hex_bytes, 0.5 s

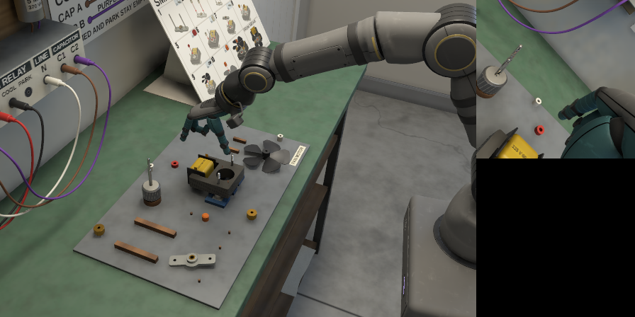R -47 634 819, 2 100 0, -90 2 43, 61, tips 12 -10 103, 13 89 104, 6 37 63. Base. Camera 1608, 2 63 77, 100 -3 0

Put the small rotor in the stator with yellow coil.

BAB7FD7545ECE4DB5B3FC800800800800800800800800800800800800
